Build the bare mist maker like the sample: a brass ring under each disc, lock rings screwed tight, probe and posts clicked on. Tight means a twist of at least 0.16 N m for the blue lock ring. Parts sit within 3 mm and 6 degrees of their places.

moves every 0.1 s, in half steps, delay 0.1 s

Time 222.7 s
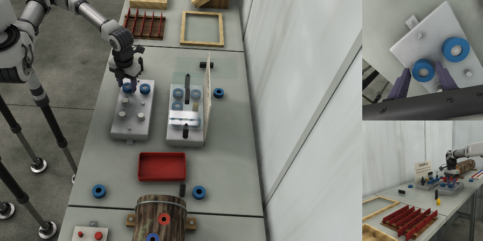C552 R458725470501600500593499464050e387655523

R500500500500442500485
R500500500500470500500
hold
hold
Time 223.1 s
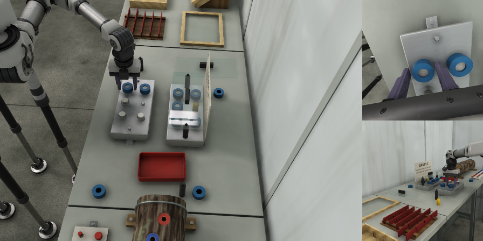C552 R458725470500600500600500501045e387654523

hold
hold
R498500500500506500493
R498500500500532500504
R498500500500562502500
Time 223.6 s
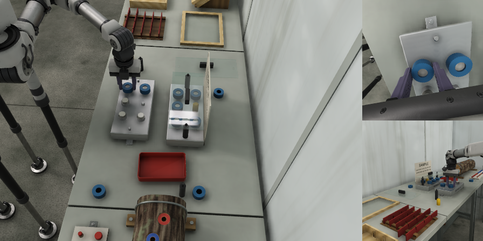C552 R458725470501600500600499499041e387654523

R498500500500588502500
R498500500500606500500
R498500500500614502500
R498500500500616502500e500512502
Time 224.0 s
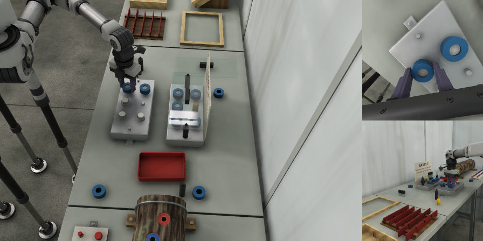C552 R458725470501600500582499443041e387655523

R498500500500614502500
R498500500500614502500
R496500501500616502500
R497500503500616502500
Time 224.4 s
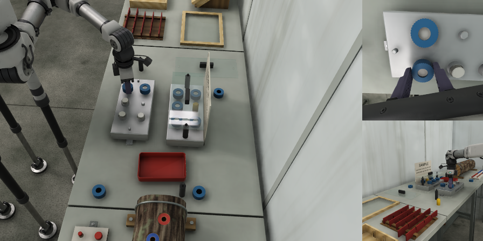C552 R459725470501600500512500401041e387657523

R497500503500616502500
R497500503500614502500e497512503
R497500503500614502500
R497500503500616502500
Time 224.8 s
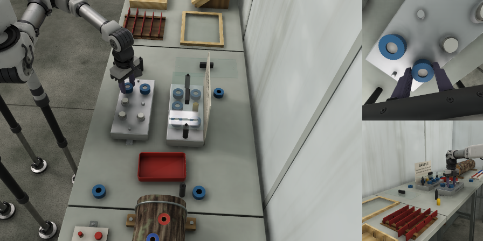C552 R458725470501600500433501426041e387658524

R499500502500616502500
R499500504500614502500
R499500504500614502500
R499500504500616502500
